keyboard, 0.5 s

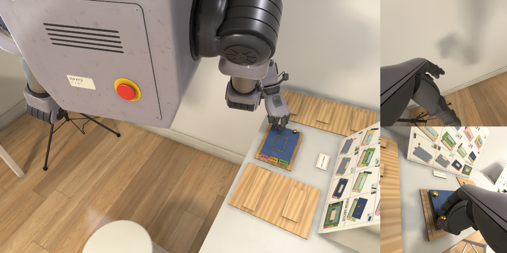R 307 838 789, 1 100 1, 35 1 -94, 7, tips 15 37 124, 21 58 125, 5 59 125, -12 43 56, -28 40 51. L -373 726 1042, 0 100 0, -28 0 -96, 96, tips 15 12 123, 26 -105 124, 5 -106 125, -16 -106 122, -40 -102 103. Base. Camera 1619, -4 73 69, 100 5 0

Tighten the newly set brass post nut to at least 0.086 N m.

R> e9 z2 thumb -2 -17 5 index 1 9 3 middle 0 10 4
